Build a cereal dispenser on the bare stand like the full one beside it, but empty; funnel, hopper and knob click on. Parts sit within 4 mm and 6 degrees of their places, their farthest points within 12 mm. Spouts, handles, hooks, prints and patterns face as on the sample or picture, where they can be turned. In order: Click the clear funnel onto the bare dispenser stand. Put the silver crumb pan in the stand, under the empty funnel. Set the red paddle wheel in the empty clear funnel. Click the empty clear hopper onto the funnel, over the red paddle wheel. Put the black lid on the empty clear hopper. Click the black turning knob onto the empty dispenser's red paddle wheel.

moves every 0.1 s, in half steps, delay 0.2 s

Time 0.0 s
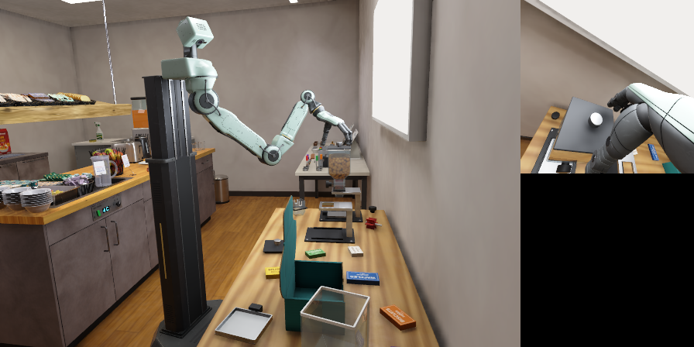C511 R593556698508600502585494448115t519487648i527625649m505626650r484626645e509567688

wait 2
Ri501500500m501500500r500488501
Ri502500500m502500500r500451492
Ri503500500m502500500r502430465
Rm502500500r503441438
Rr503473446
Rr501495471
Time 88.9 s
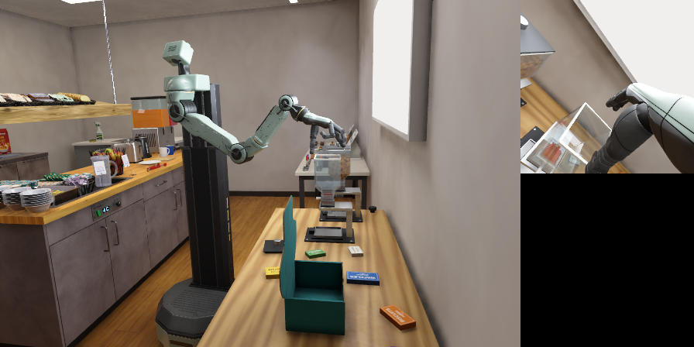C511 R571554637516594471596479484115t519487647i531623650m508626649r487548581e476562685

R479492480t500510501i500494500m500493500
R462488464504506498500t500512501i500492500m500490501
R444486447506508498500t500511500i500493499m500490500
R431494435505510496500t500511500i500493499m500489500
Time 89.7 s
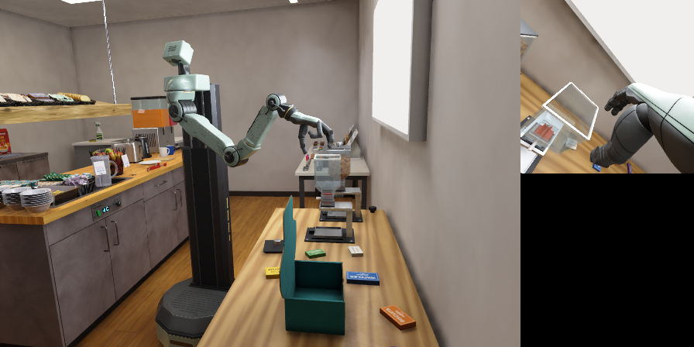C511 R554553620517595474594477474078t519509649i530606650m508607650r486548580e465567674

R447584470t500502500i500496500m500495500
R448592482497496499500t500498500i500500499m501500500
R449594492497494499500t501512499i500494499m500495499r500500498
R451594496496492502500t500500499i500498500m500498500r501500500
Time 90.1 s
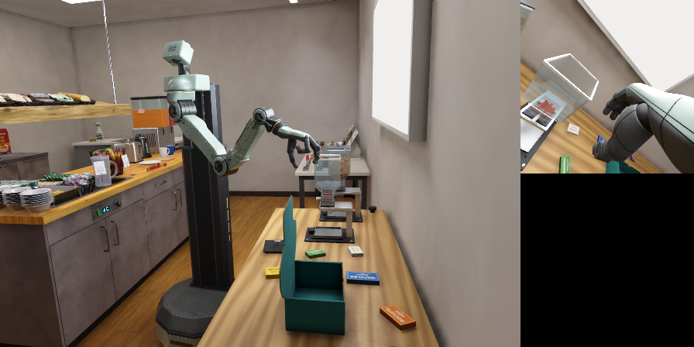C511 R541570611518595476593476473062t519515649i530596650m508596650r486548580e452580675

R454596497494490502500t500502500i500498500
R454598499495490504500t499496500i500502500r500500501
R456596498496490506500i500501500
R457596496496490506500
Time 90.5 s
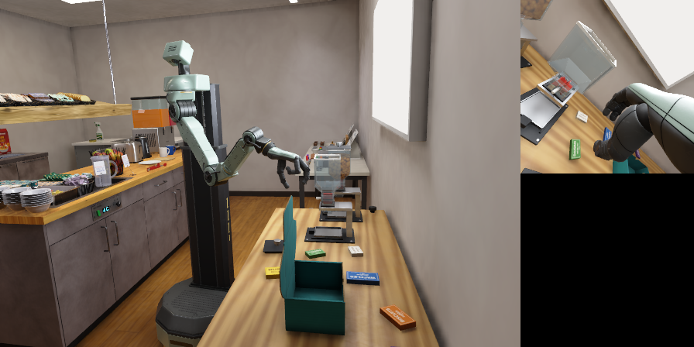C511 R532588610519595474595475479056t520519648i530594650m508594650r487548579e443589680

R456596492496492506500
R457596494497492508500
R457596494495492509500
R459588495495494509500
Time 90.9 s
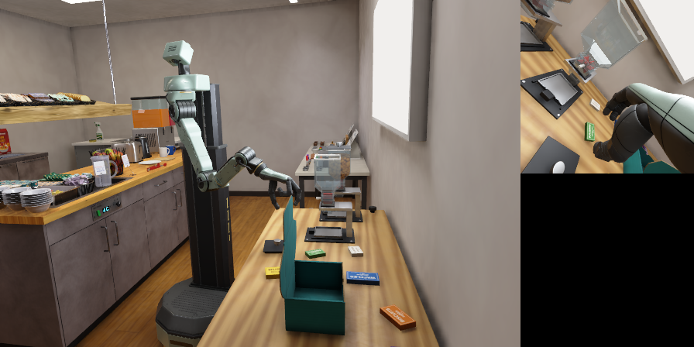C511 R521612609517594472597479488058t519517648i531595650m508594650r487548580e431598687

R464576497497496508500
R480556499
R494536500
R500516500
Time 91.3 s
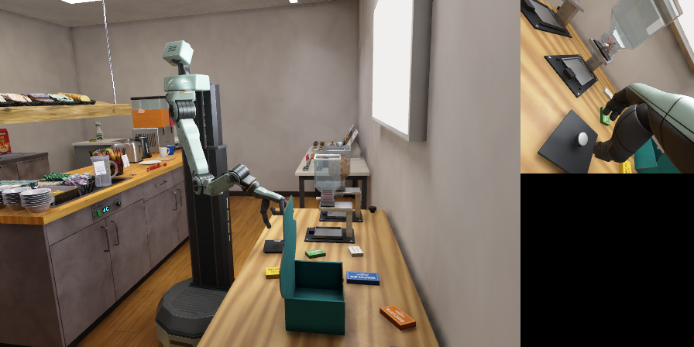C511 R513629608513594470598484492058t519517648i531595650m508594650r487548580e426601690

R500504500
hold
hold
hold
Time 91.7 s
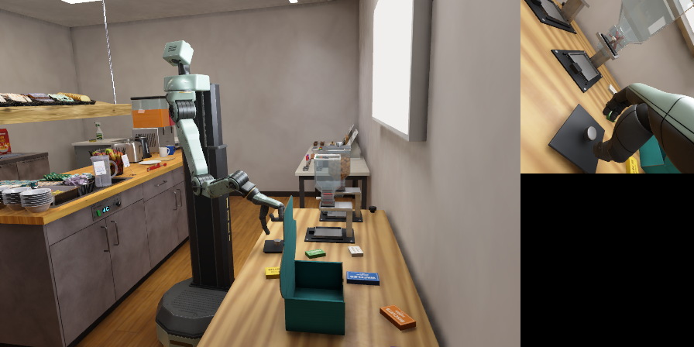C511 R512634608513594470599485493058t519517648i531595650m508594650r487548580e425602691

hold
hold
R500498500
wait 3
R500510500t500504500i500497500m500497500
R500522500t500505500i500495500m500495500
R500536500500498500500t500505500m500495500
R500546500t500504500i500495500m500495500
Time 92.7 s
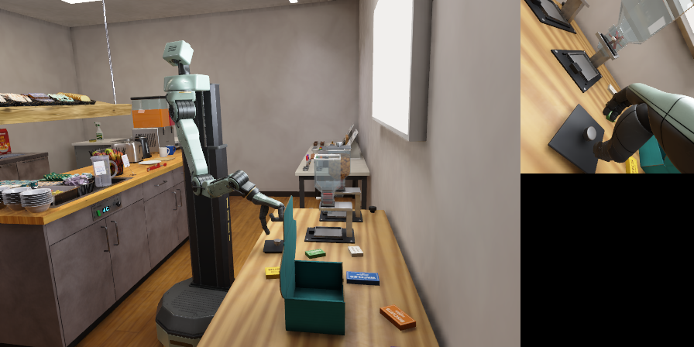C511 R512635608513594469599484493055t519519648i530593650m508593650r487548580e425602691

R500540500t500504500i500496500m500495500
R498528501i500496500m500495500
R498514501t500503500i500496500m500495500
Rt500503500i500496500m500495500
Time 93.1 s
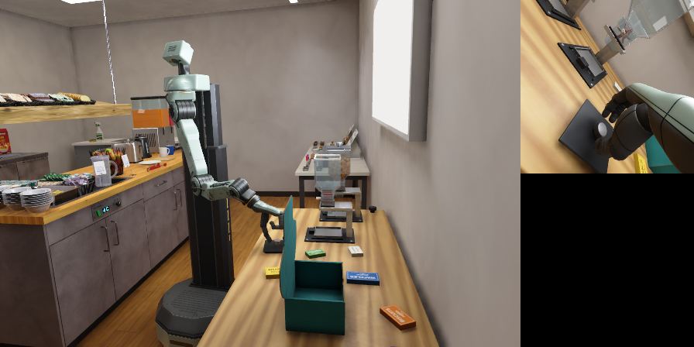C511 R512643608513594470599485493045t519524648i530588650m508587650r487548580e425602692

Rt500504500i500496500m500495500
Rt500504500i500496500m500495500
Rt500504500i500496500m500495500
Rt500504500i500496500m500495500
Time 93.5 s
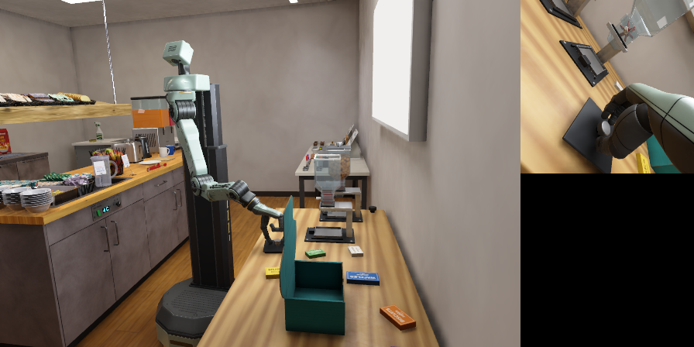C511 R512645608513594470599484493034t519528648i530582650m508580650r487548580e425602692

Rt500504500i500496500m500495500
Rt500504500i500496500m500495500
Rt500499500i500496500m500500499
Ri500496500m500501499
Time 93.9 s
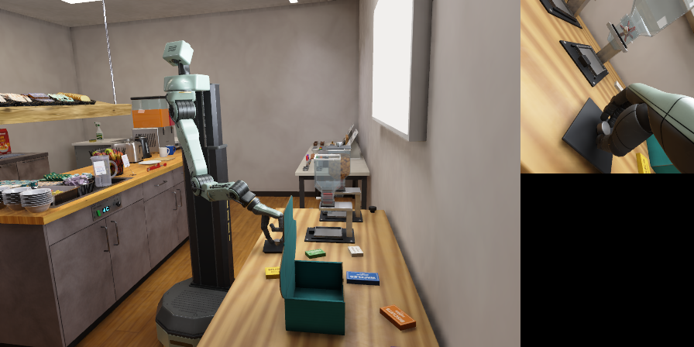C511 R512645608513594470599484493026t520531649i530578650m508575650r487548580e425602692

Ri500495500
Rt500504500i500499500m500498500
R500498500t501510498i500499499m500496499r500501498
R500488500t501511498i499498499m500496499r500500496
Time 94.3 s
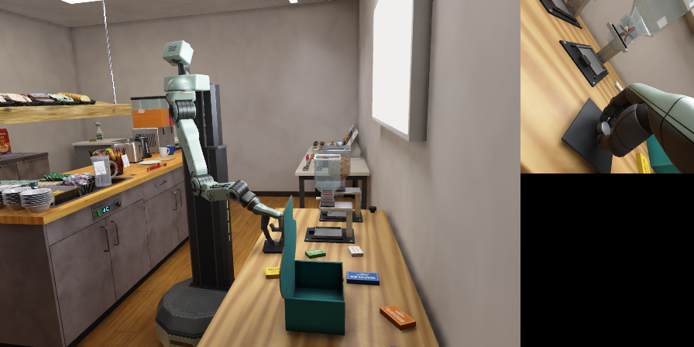C511 R512645608513594470599484493025t519530649i531574650m508575649r487548580e425602692

R503470501t501508498
R505444507t500509498i499496498m500496498r500500496
R509420516500502500500t500510498i499495498m500495498r500500497
R513404523501504502500t501511497i499494498m500494498r500500497
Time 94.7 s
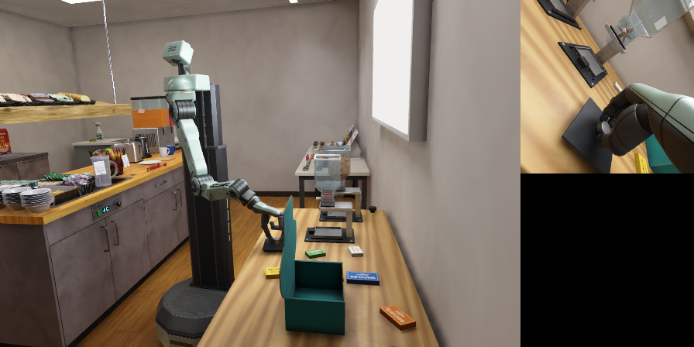C511 R512642608513594470599484493022t520533648i530575650m508574650r487548576e425602692

R518398527501504502500t501513497r500501497
R519396527500504500500t501515496i499493498m499493497r500501497
R522396528r500501497
R522396528500504500500r500501497
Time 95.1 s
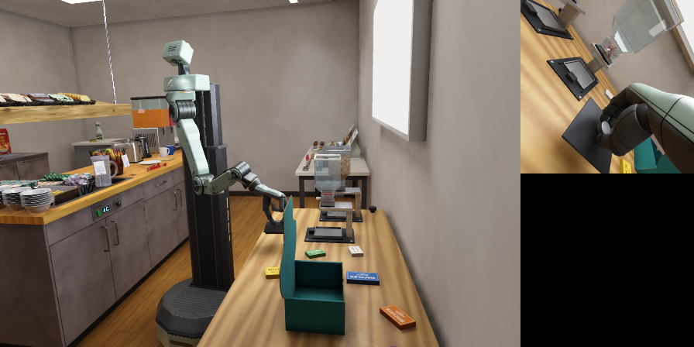C511 R515620613512594469598485491022t520533648i530574649m508574650r487549572e429600691

R524396527m500494498
R522396528503502501500
R520396529503502501500r500502499
R518396529500504500500
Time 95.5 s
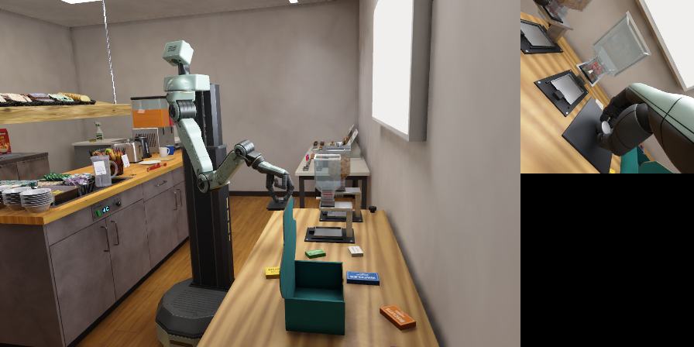C511 R520600618511594468598484489021t520533648i530574649m508573649r486550569e435597688

R518396529
R518396529
R520396529500502500500
R528400527
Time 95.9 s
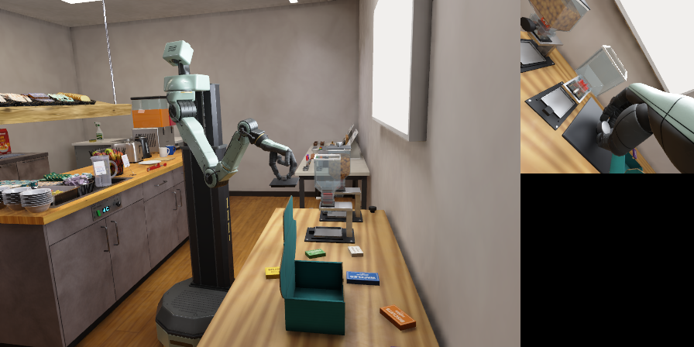C511 R524577625511594469598484486021t520534648i530574649m508574649r486552568e445589683

R539402527503502501500
R555412525
R572426523500502500500
R589450518
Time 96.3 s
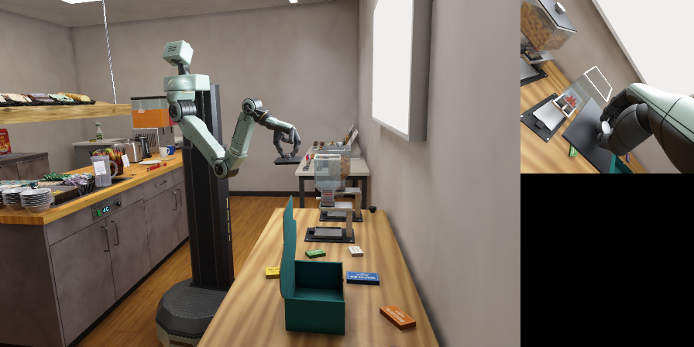C511 R530555631510595469598485485021t520534648i530574649m508574649r486552568e459577678

R601472515t500514496m500493497
R604492512499502498500
R605508509
R595522507
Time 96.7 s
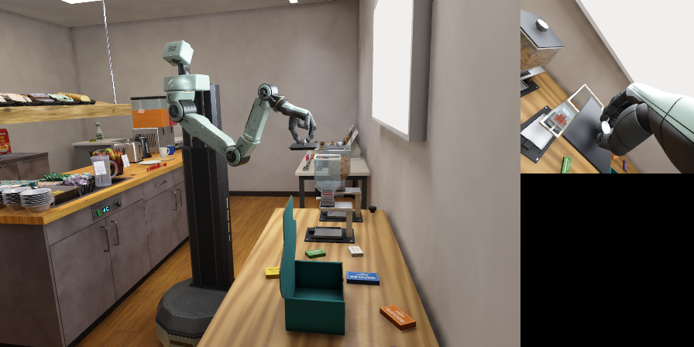C511 R549543635509595469598486484021t520534648i530574649m508574649r486552568e472563680

R579528504499500498500
R546530501
R513530501
R499520498
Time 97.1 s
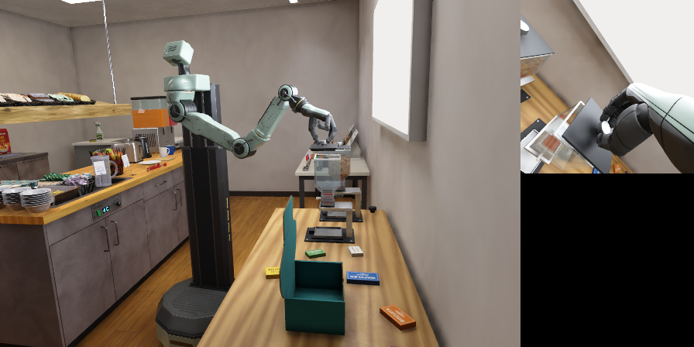C511 R569547637508595470598486483021t520533648i530574649m508574649r486552568e480555684

hold
hold
hold
hold
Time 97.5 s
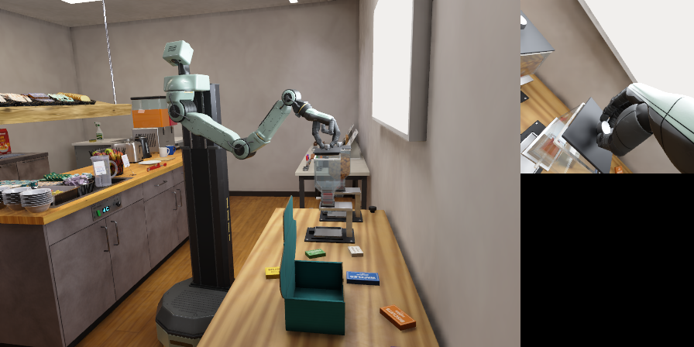C511 R571551637509595469597485483021t520533648i530574649m508574649r486552568e479557685

hold
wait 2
R498504501498498501500
R498510501497498503500
R498512501497498503500
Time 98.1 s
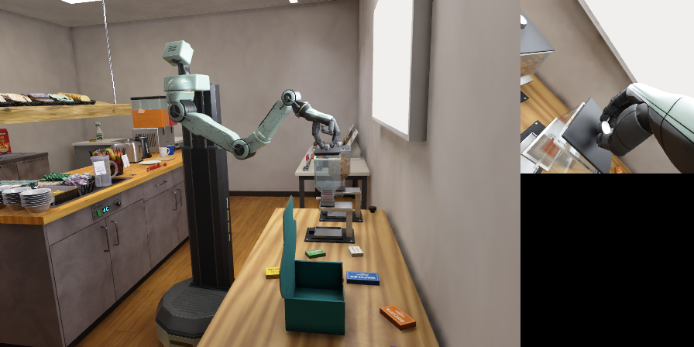C511 R571551637509595469597485483021t520533648i530574649m508574649r486552568e479558685

R499512503
R498512501500498500500
R500512500
R500512500
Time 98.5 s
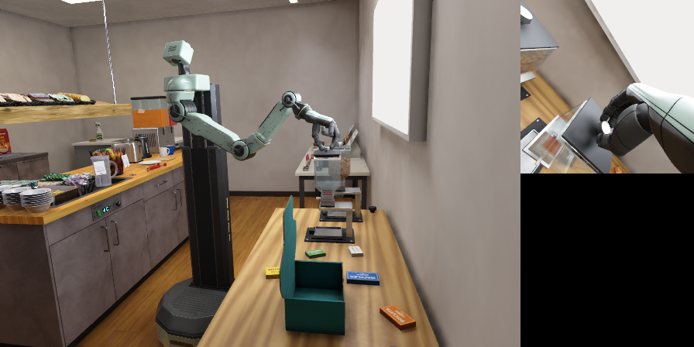C511 R571554637508594468598486485021t520533648i530574649m508574649r486552568e479559686

R498510501
R498506501
Rt499514497i500494498
hold
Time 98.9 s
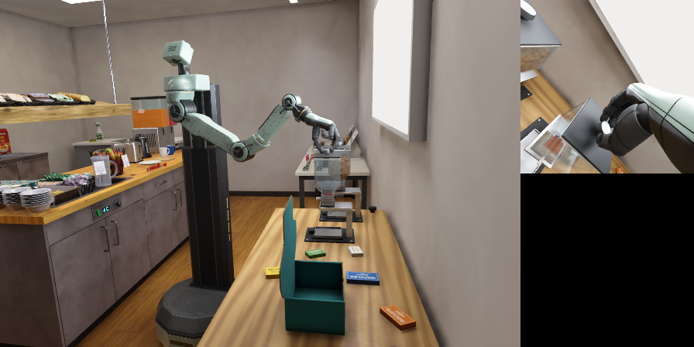C511 R571556637508594468598486485021t520533648i530574649m508574649r486552568e478560686

hold
R500500500t500507498i499497499m500496498
Rt500500499i499500500m500499500
Rt500499500i500501500m500501500
Ri500501500
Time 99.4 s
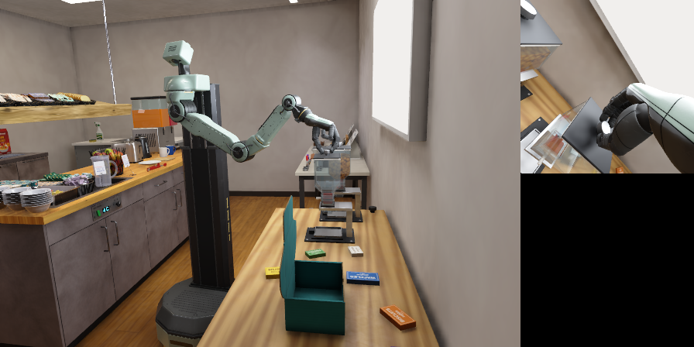C511 R571556637508594468598486485022t520533648i531574649m508574649r486552568e478561686

Rt500499500i500501500m500501500
Ri500502500m500501500
Rt500495500i500505500m500506500r500500501
Rt500493500i500510500m500512500r500498505
R498490501t500490500i500512500m500513500r500499506
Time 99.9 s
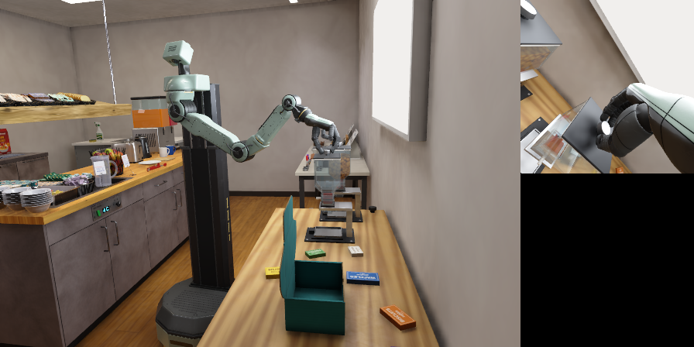C511 R571557637508594468598486485028t519530648i531578649m508577650r486552568e478561686

R497476503t500489500i500513500m500512500r500499506
R490456508t500489500i500512500m500511500r500499506
R480444519500498500500t500489500i500511500m500511500r500498505
R459440536498496496500t500493500r500498504
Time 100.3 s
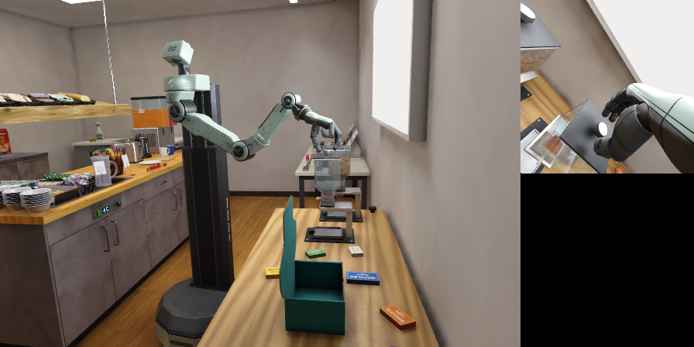C511 R570551638508594468598486485057t519517648i531593650m508593650r487550576e479558686

R442446549498496494500t500498500
R439452553
R447460545502498504500
R465472531502498506500
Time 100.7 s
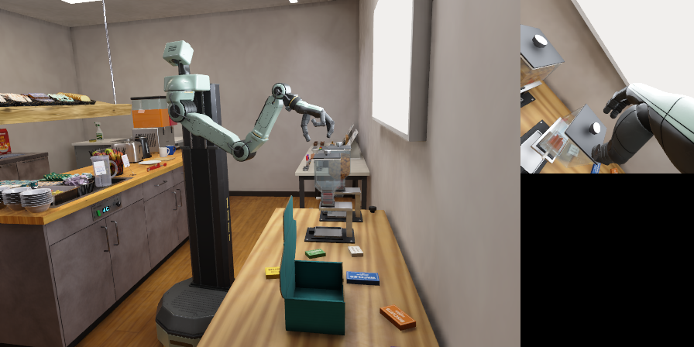C511 R559539647512593467598483488070t519511648i531600650m508600650r487548579e479560687

R480482519502498506500
R490492508
hold
hold
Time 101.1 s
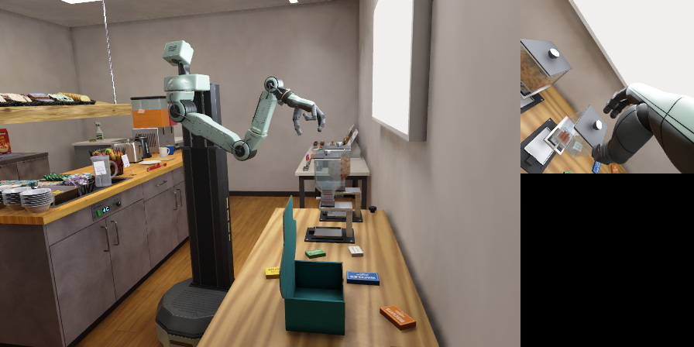C511 R554535652510594468598485489069t519512648i531600650m508600650r487548579e480559688

hold
R497500499 B498500500
B493500496
B486500491
B479500485
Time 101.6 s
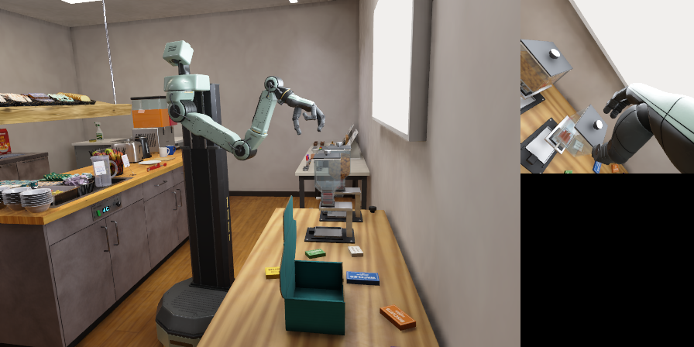C511 R554535652510594468598486489069t519512648i531600650m508600650r487548579e480559688

B472501481
B465501476
R500500500 B459501474
B454501471
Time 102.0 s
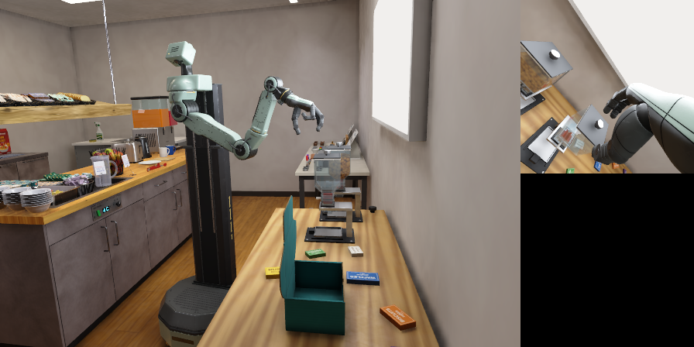C511 R552535655508594468598486484069t519512648i531600650m508600650r487548579e481559695

B449502466
B445502463
B442502463
R500500500 B439502462
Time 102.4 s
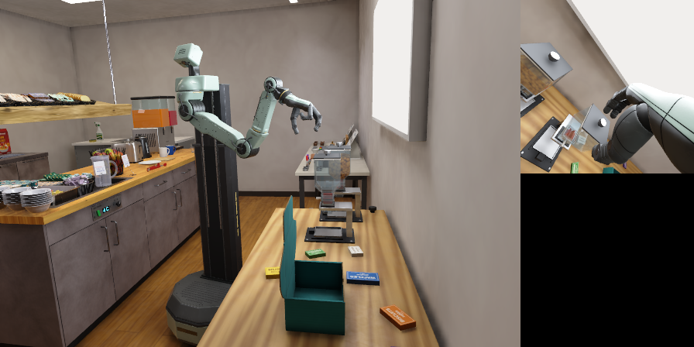C511 R551535660505594467596486475069t519512648i531600650m508601650r487548579e483559708

B438502459
B437503459
B437503459
B438502461
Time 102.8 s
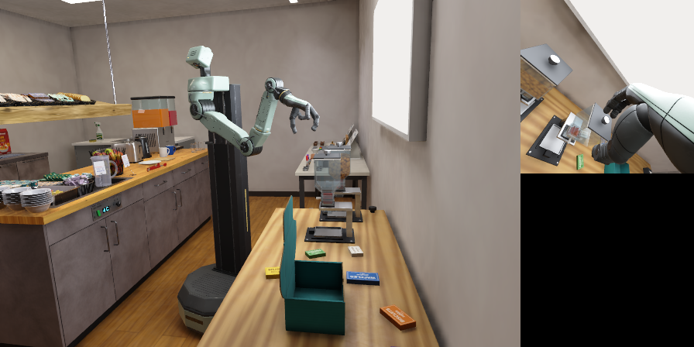C511 R550535668501594466592486463069t519512648i531600650m508601650r487548579e489559724

B440502462
B443502462
B446502464
B450502468
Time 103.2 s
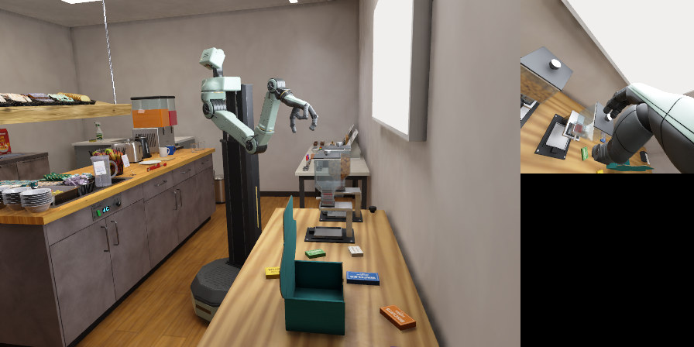C511 R550535675497594466587486454069t519512648i531600650m508601650r487548579e494559736

B455502471
B461501476
B467501480
R499500498 B473501483
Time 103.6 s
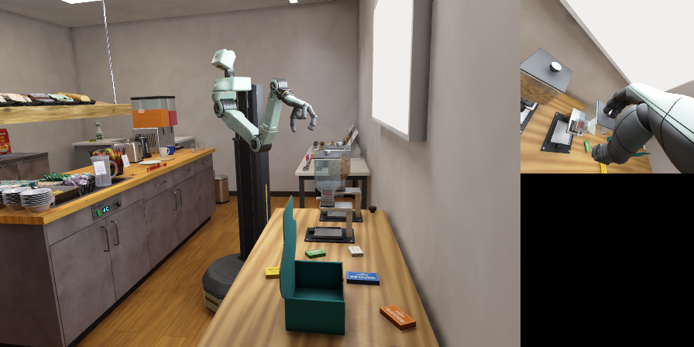C511 R550535682494594467582486444069t519512648i531600650m508601650r487548579e502559749

R499500498 B480501487
B488501493
B495501497
B499501502
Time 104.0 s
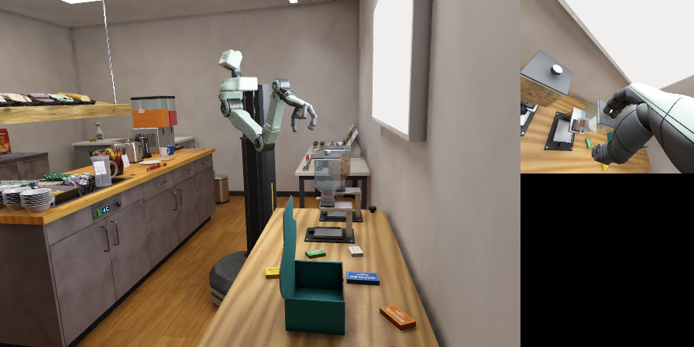C511 R551535685492594467579486440069t519512648i531600650m508601650r487548579e506559753

B501501508
B501501515
B500501522
R503500503 B499501529
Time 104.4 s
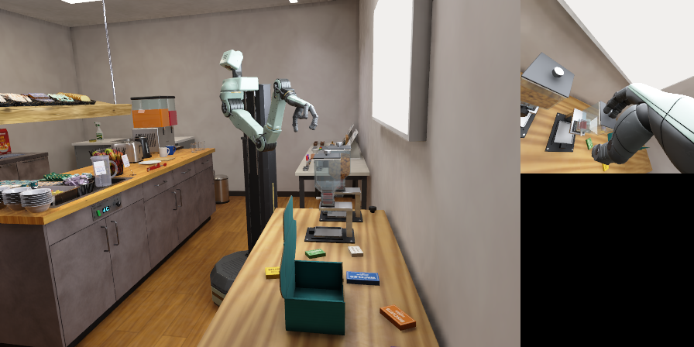C511 R553535686493594467580486441069t519512648i531600650m508601650r487548579e507559754

B500501535
B500501541
B500501546
R501498502 B500501552
